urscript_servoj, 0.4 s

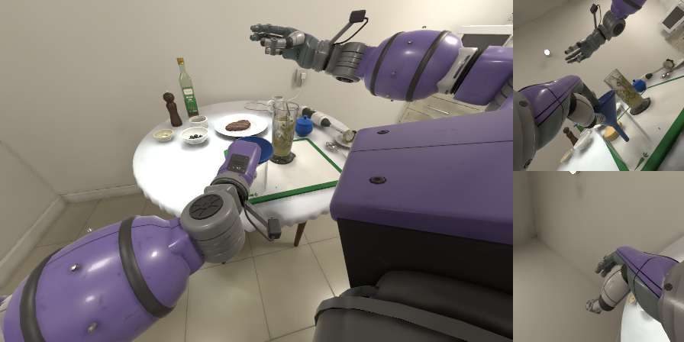R joints 103 122 -69 101 33 34 156, 432 -509 1143, 64 76 7, 74 -64 18, 60, tips 15 9 124, 24 84 126, 6 84 125, -10 40 66. L joints 109 -8 -92 108 -3 -51 70, 363 -350 899, 38 -63 -68, -18 67 -72, 0, tips 15 -40 124, 21 -53 125, 4 -53 126, -12 -58 121. Torso joints 264. Camera 173 -72 1156, 41 -66 -64, -85 -53 0
servoj([1.7894, 2.1263, -1.2034, 1.7632, 0.5673, 0.5883, 2.7180]) # right
rq_move(95) # right
set_thumb([0.015, 0.009, 0.124]) # right
set_index([0.024, 0.084, 0.126]) # right
set_middle([0.006, 0.084, 0.125]) # right
set_ring([-0.010, 0.040, 0.066]) # right
servoj([1.9093, -0.1432, -1.6133, 1.8841, -0.0581, -0.8945, 1.2192]) # left
rq_move(255) # left
set_thumb([0.015, -0.040, 0.124]) # left
set_index([0.021, -0.053, 0.125]) # left
set_middle([0.004, -0.053, 0.126]) # left
set_ring([-0.012, -0.058, 0.121]) # left
set_torso([0.264])

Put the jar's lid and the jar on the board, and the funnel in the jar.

servoj([1.7886, 2.1274, -1.2014, 1.7632, 0.5674, 0.5885, 2.7194]) # right
set_thumb([0.015, 0.010, 0.124]) # right
set_middle([0.006, 0.085, 0.125]) # right
servoj([1.8537, -0.1379, -1.6215, 1.8722, -0.0993, -0.8792, 1.2010]) # left
set_thumb([0.015, -0.053, 0.119]) # left
set_index([0.020, -0.045, 0.122]) # left
set_middle([0.004, -0.049, 0.124]) # left
set_ring([-0.013, -0.057, 0.121]) # left
